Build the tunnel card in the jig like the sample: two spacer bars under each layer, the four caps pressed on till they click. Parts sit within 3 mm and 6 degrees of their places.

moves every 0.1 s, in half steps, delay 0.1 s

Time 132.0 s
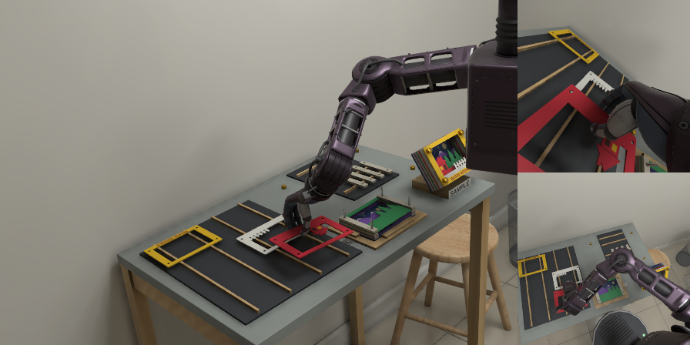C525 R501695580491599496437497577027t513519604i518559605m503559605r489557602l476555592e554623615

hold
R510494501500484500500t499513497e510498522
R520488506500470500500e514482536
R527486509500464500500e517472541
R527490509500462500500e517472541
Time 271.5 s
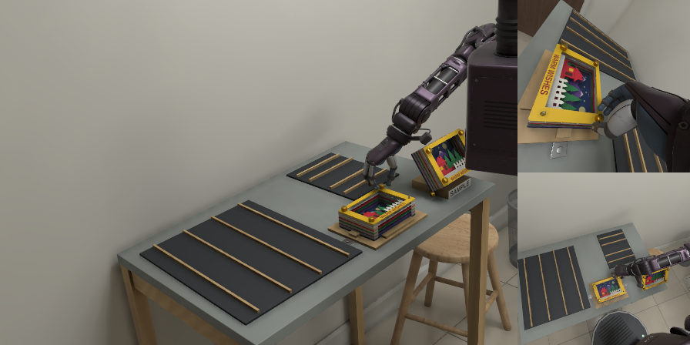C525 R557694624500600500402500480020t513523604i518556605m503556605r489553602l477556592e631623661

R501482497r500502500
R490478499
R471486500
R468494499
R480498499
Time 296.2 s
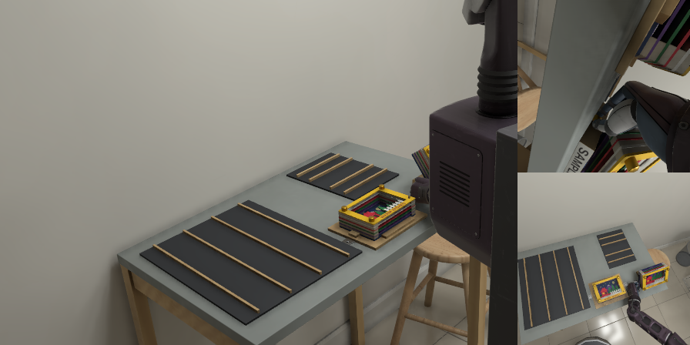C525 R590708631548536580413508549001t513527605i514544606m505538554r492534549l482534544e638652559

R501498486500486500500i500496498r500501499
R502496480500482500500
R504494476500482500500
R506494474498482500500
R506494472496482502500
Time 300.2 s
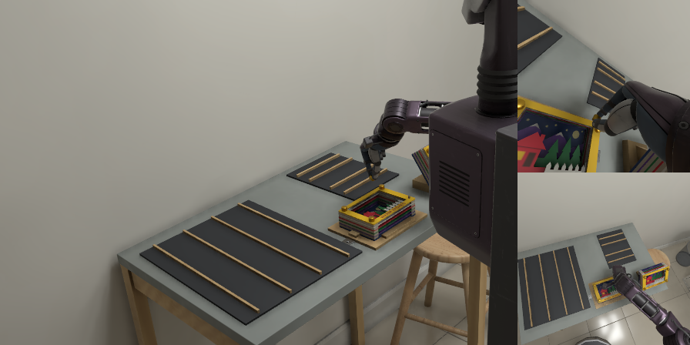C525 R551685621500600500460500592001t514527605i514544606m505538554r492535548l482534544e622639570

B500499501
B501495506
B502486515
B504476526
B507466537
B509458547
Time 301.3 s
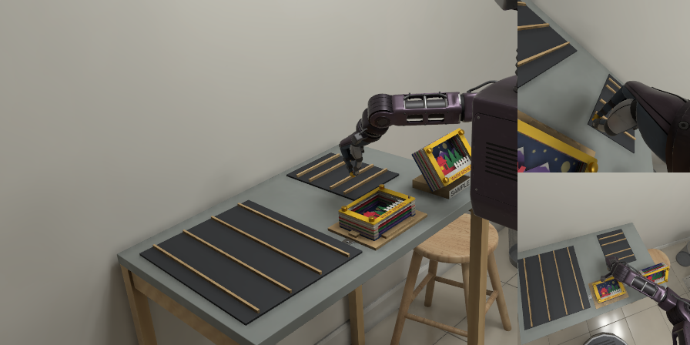C525 R538684629500600500438500579001t514527605i514545606m505538554r492535548l482534544e619639598

B513441567
B513445562
B511449557
B509456549
B507463541
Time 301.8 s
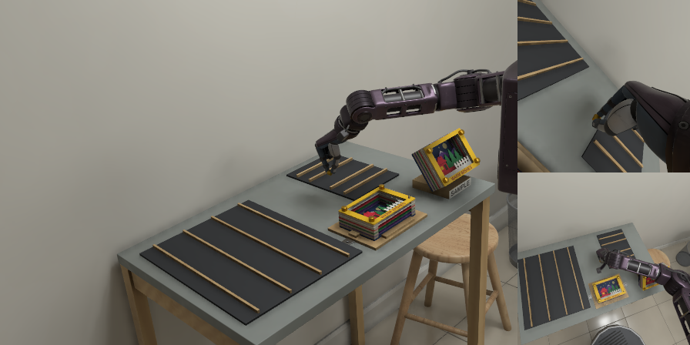C525 R524685635500600500421500562001t514527604i514545606m505538554r492535548l482534544e610639623

B506472532
B504482521
B502491510
hold
hold
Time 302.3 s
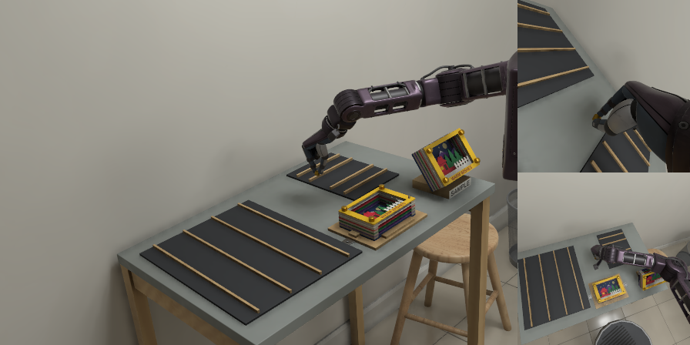C525 R517685636500600500415500553001t514527604i514545606m505538554r492535548l482534544e604639633

hold
Rt500509498i501496498
hold
hold
hold
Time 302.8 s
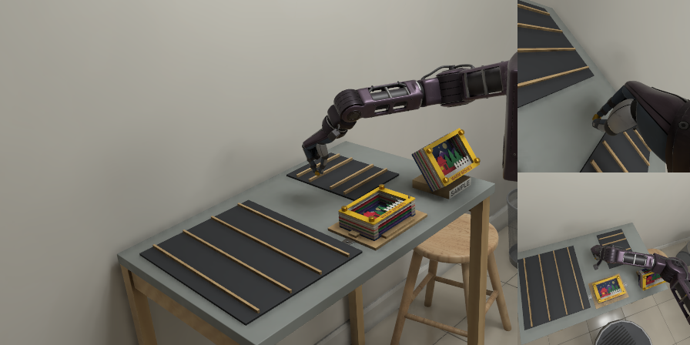C525 R518685636500600500415500553001t513527605i514545606m505538554r492535548l482534544e605639633

R503518497
R501540498
R501556498
R503560497500502500500
R503560497
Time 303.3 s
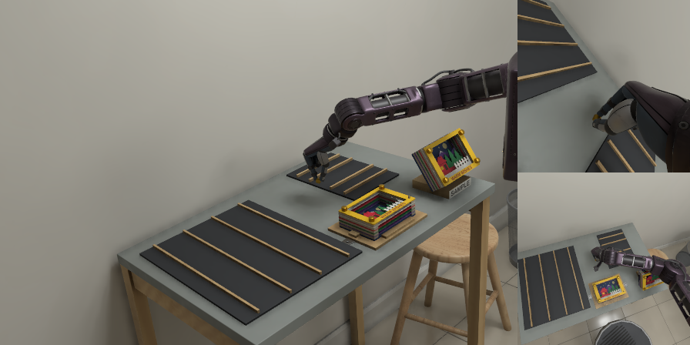C525 R518692636500600500415500553001t513527605i514545606m505538554r492535548l482534544e605642632

R503556497
R504548498502500501500
R503536497
R501518498
R500506497
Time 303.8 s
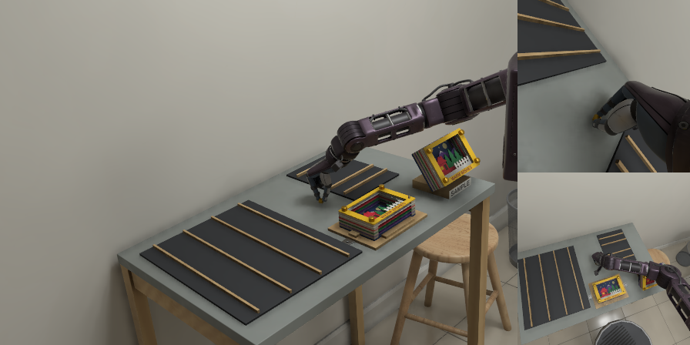C525 R518706636500600500416500554001t513527605i514545606m505538554r492535548l482534544e605649629

hold
hold
R501498498
hold
hold
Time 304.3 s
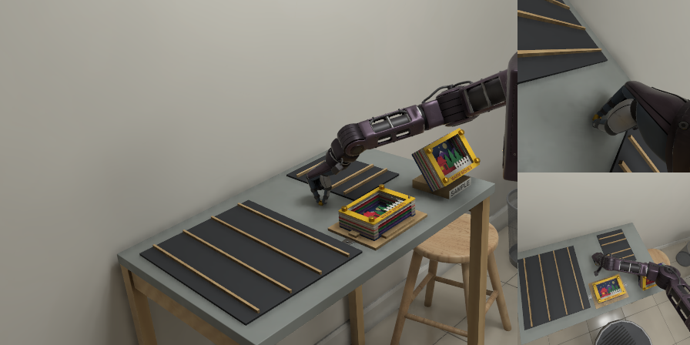C525 R518707636500600500416500554001t513527605i514545606m505538554r492535548l482534544e605649628

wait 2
R501498498t501505499i500498500
Rt500499500i500501500
Rt500498500i500502500
Rt500495500i500503500
Rt500490500i499513500m500500502r500500502l500500501
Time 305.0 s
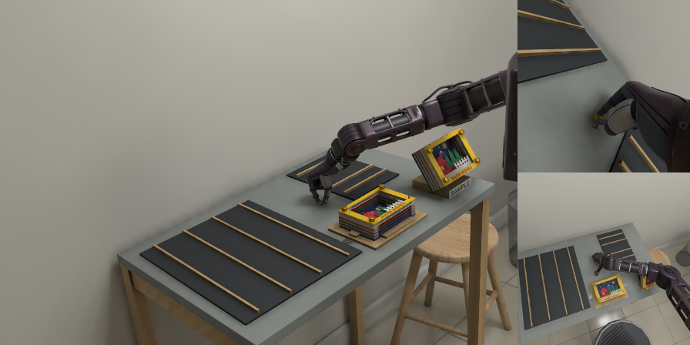C525 R518706636500600500416500554004t513526605i514547606m505538554r492535548l482534544e605649628

Rt500492499i499512499m500499504r500498503l500498502
Rt500498499i499508499m500500504r500499505l500499505
Rt500502500m500499505
Ri499500500m500500504
Ri500499500m500499503r500500502
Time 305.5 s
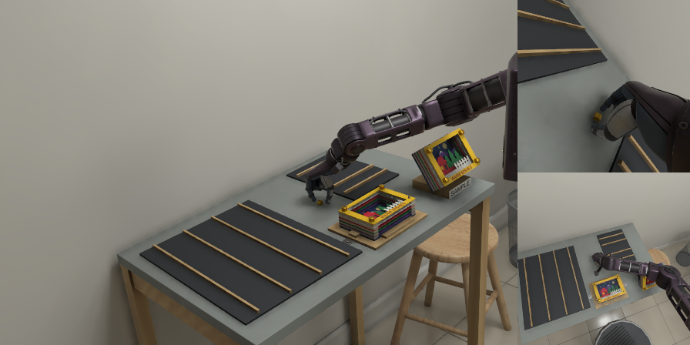C525 R518706636500600500416500554016t513519604i513559605m505537559r492534553l482533548e605649628

Rm500500502l501500501
hold
Rr500500501
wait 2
R501488496504494498500
R501478496507486495500
R501482496509476495500
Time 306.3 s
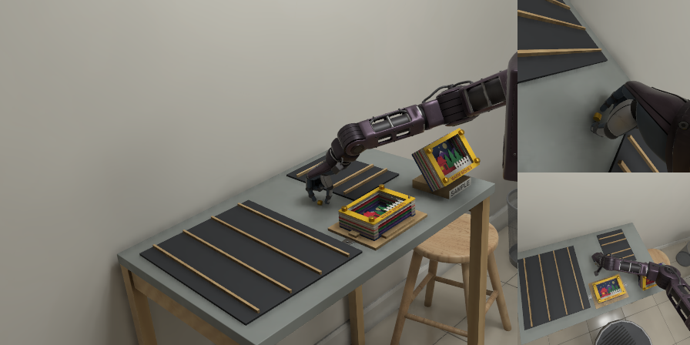C525 R518706636500600501415500553014t513520605i513558605m505536562r492534555l483533550e605649629

R500490497512468494500
R500494497515466494500e500482510
R501496496517466495500
R501496496515466497500
R501496496515466497500
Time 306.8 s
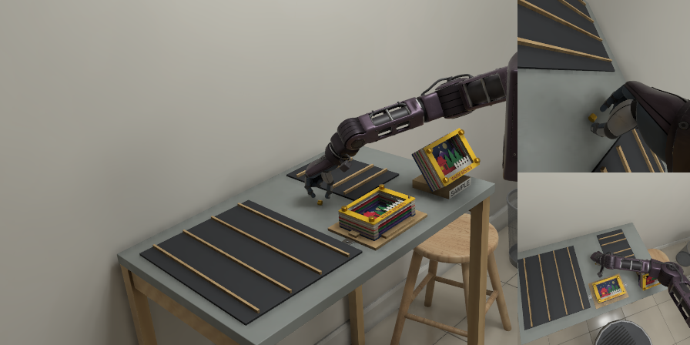C525 R518703636504599513404500528014t513520605i513558605m505536562r492534555l483533550e605645631

R501496496515464497500
R501496496516464500500
R502498494516466500500
R504498495516466500500
R504498495514466501500
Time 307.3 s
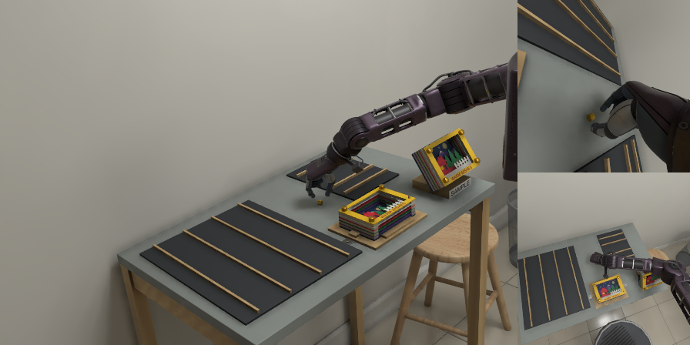C525 R519702636499596528400500496014t513520605i513558605m505536562r492534555l483533550e606642633

R502496494515466504500
R504498495515466504500
R504500495516466505500
R504502495516466505500
R504502498515466507500e505482509
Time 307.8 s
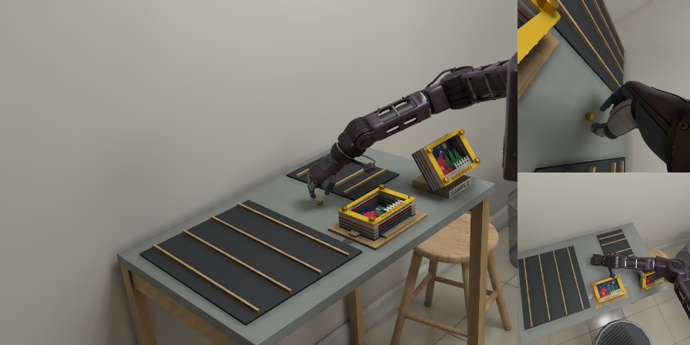C525 R519702636485591539406500465014t513520605i513558605m505536562r492534555l483533550e609640635

R504502498512466507500
R504502498512466507500
R504504495514466508500
R505504497512464510500
R505502497510468510500e492474507
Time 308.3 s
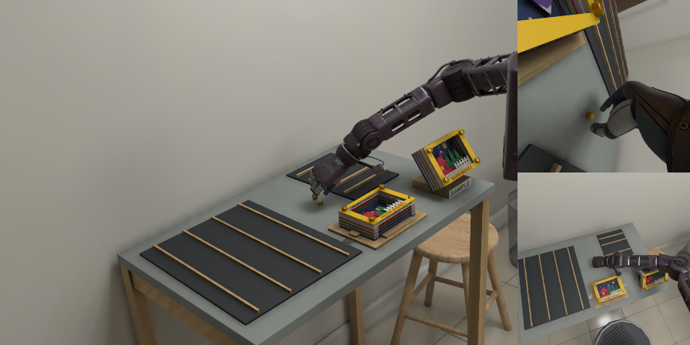C525 R519703636466584542422500438014t513520605i513558605m505536562r492534555l483533550e610636637

R503500500510472510500
R504502498510472510500
R504502498510468510500
R504502498507472511500
R503500497504484508500
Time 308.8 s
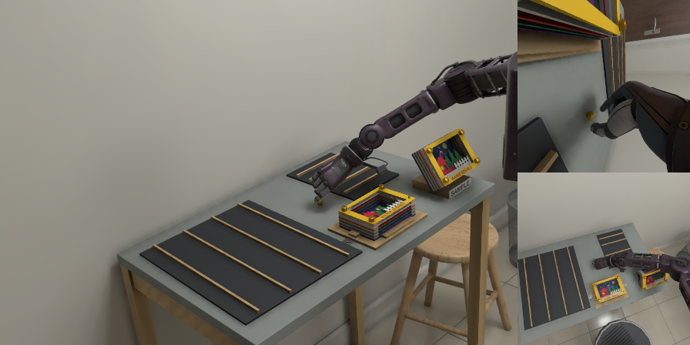C525 R519704636448577537442500419014t513521605i513558605m505536562r492534555l483533550e613639637

hold
hold
hold
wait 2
R500500497501500498500
hold
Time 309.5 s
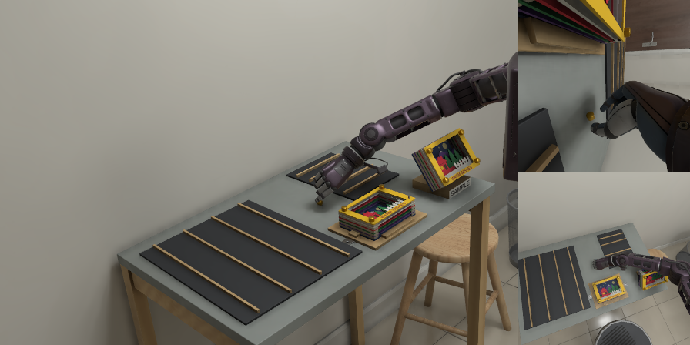C525 R519704636443574535448499415014t513521605i513558605m505536562r492534555l483533550e615643636

hold
R500498497
hold
R500502497
R501512498
R501518498500498500500
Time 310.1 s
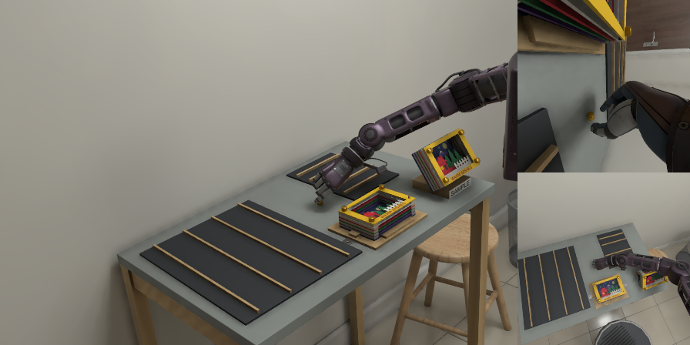C525 R519705636443574535448500415014t513521605i513558605m505536562r492534555l483533550e615643636

R498518499
R500514497499498502500
R501506498
hold
hold
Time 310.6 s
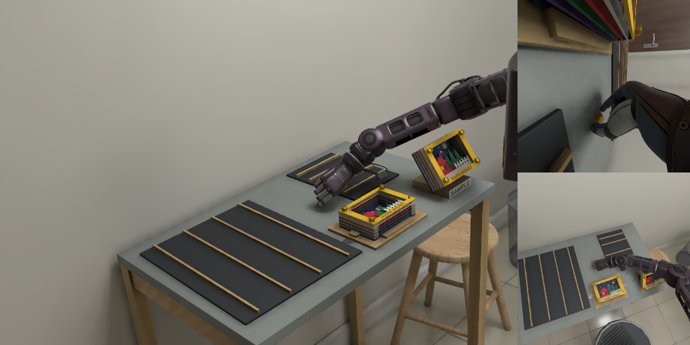C525 R519708636442574534449499414014t513521605i513558605m505536562r492534555l483533550e614647633

hold
Rt500506500i500495500
hold
Rt500506500i500495500
Rt500506500i500494500
Rt500505500
Rt500502500
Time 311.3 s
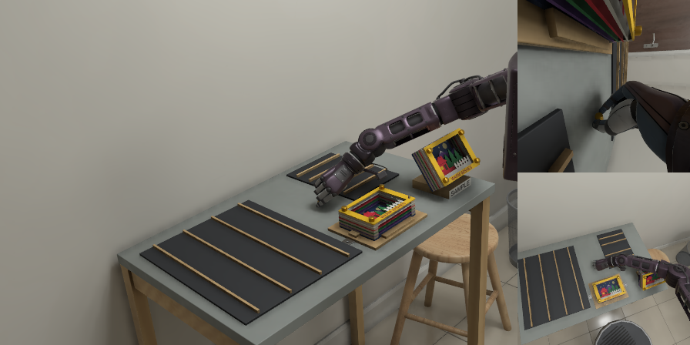C525 R519708636442574534449499414004t513527605i513552606m505536562r492534555l483533550e614647633

Rt500506498i501494498r500500499
Rt501510496i502490496m500500497r500500497l500500498
hold
Rt501511497i502490497l500500498
Rm500500497r500500498l500500498
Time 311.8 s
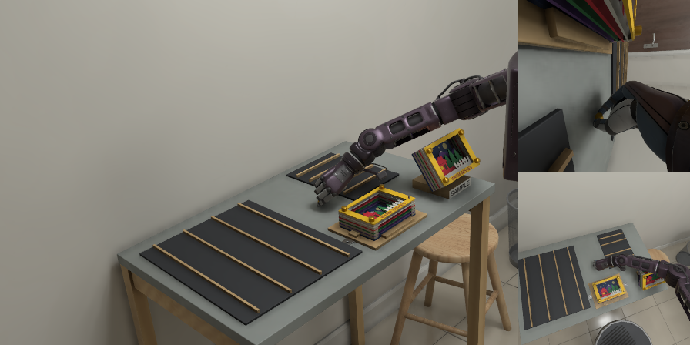C525 R519708636442574534449499414002t513528605i513550605m505537560r492534553l482533548e614647633

Rr500500498
hold
Rm500500497r500500498l501501498
hold
hold
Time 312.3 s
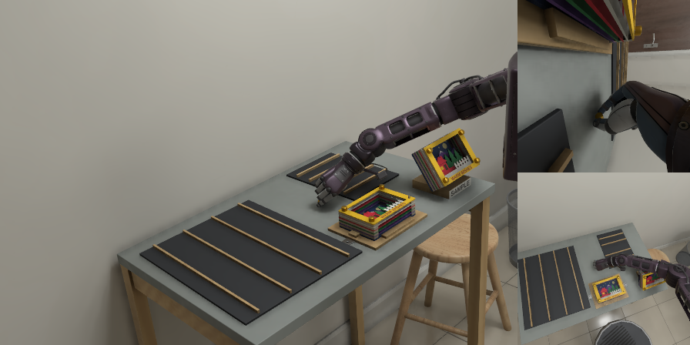C525 R519708636442574534449499414002t513529605i514550606m505537557r492534551l482533546e614647633

R500490497499506494500t502511497m500500498r499501498l500500498
R497482497496512489500
R496482499490520484500
R498488499485526480500m500501499r500501499l500501499
R498492499485528480500
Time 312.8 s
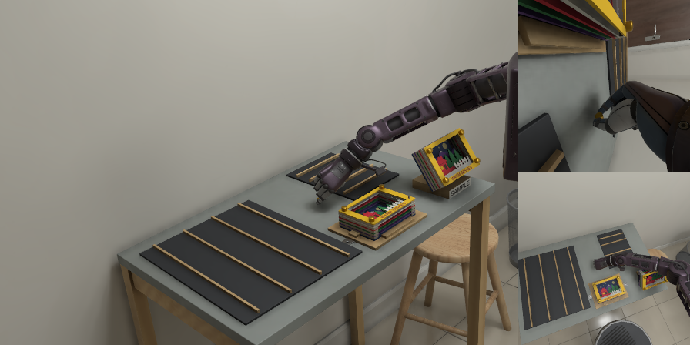C525 R519706636450579535442500419002t513529605i514550606m506537554r491535548l482534543e612642635

R497492497482528481500
R497492497481528482500
R497494497481528482500
R498494499481530482500
R498494499480530484500
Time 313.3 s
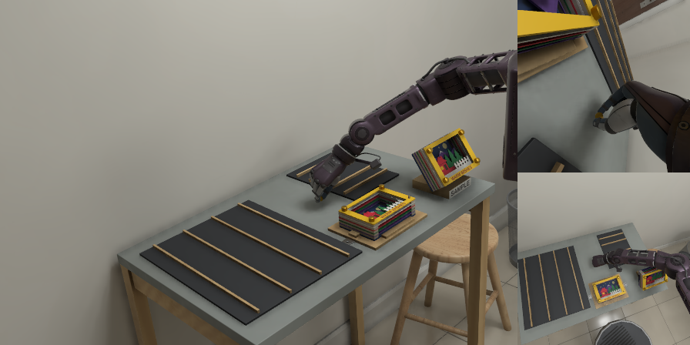C525 R519705636473591531423500436002t513529605i514550606m506538553r492535547l482535543e605633636

R497494500478528485500
R498494499477528487500e484492495
R498494499476528488500
R499494502478528490500
R500496500476528491500
